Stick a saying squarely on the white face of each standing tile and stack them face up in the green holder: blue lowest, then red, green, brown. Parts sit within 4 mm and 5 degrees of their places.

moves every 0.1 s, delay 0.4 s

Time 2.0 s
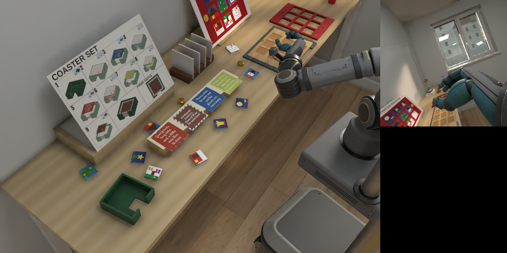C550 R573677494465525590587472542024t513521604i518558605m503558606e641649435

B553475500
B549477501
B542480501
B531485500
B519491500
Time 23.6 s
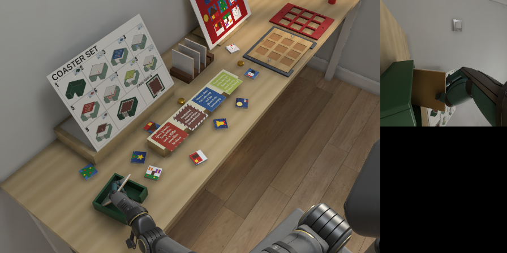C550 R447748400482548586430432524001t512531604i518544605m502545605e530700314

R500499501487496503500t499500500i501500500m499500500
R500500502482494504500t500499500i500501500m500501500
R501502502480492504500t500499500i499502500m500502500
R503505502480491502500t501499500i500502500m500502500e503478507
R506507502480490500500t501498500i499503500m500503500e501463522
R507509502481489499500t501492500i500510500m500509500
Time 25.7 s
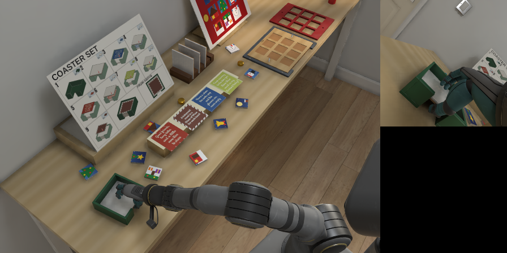C550 R452762398467593518418462542045t513507604i517565605m503565605e531673345

R516473493504500509500t500501500e512493471
R517461493506500512500e519489470
R516458493507500513500e522485477
R513463495506500511500
R508477497504500507500
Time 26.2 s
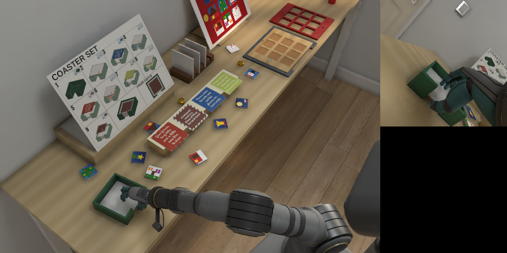C550 R456762396464592518418460541039t513513604i517565605m503565605e532673340

hold
R501498501
hold
hold
Re499505493
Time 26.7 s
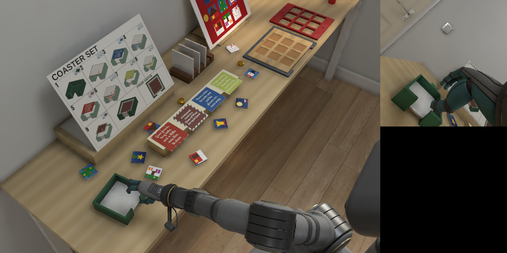C550 R462746392449582525426443537039t513514604i517565605m503565605e541667331

Re496514480
Re494523470
Re493529466
Re494534466
Re495538468
Re496541470
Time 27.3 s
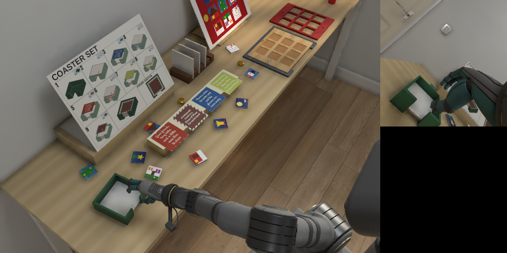C550 R462745393449582526427443537039t513514604i517565605m503565605e540669328

R500499501e497544473
Re499536479
hold
hold
hold
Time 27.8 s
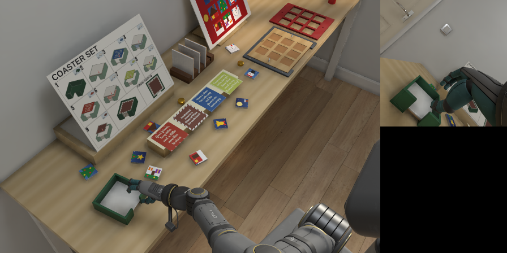C550 R462745392449582526427443537039t513514604i517565605m503565605e538684313

hold
R500498502499501501500
R500494503499502502500
R500488505497504504500
R500481507495507506500
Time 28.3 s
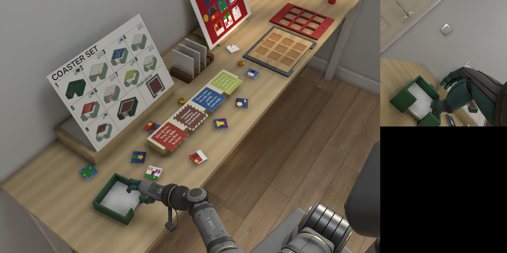C550 R462745392449582526427443537039t513514604i517565605m503565605e537694308

R500473510493509509500
R501467513491512511500
R504462516489515513500
R508459519486517515500
R513458524483519517500
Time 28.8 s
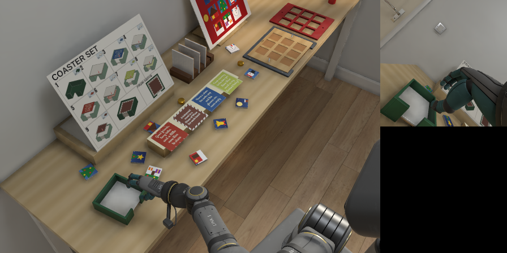C550 R461740394446580525433440544039t513514604i517565605m503565605e538691308

R519459528479522518500
R525463532475524519500
R531469534471526519500
R537478536467527519500
R542488536464528519500
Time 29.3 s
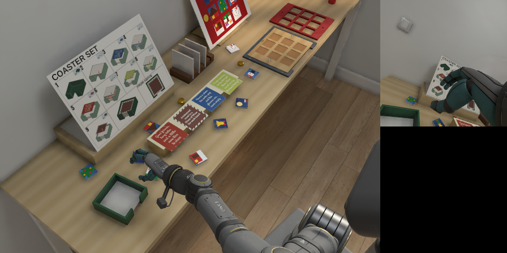C550 R464721403434571525463441571039t513514604i517565605m503565605e544678311

R545497535461527519500
R543500533460525519500
R539498535463521520500
R535488545472517521500
R534475562485512522500
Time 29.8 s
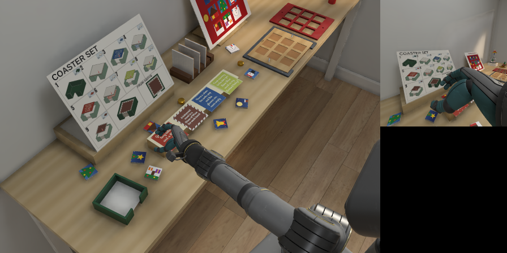C550 R480710418423561521514483598039t513514604i517565605m503565605e555661322

R536466579500510521500
R543468591511509517500
R551477595518510512500e520505557
R559493592521510505500e512511556
R561511585521510498500e503516553
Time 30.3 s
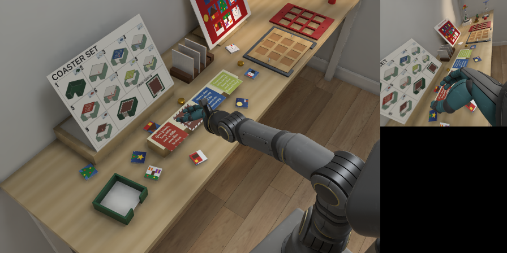C550 R497703440411540520536536586039t513514604i517565605m503565605e572648345

R564525577521510491500e499521552
R562535567521508485500e493525549
R557541555521505480500e488528546
R548543543521501475500e483530541
R539542533521497472500e479532536
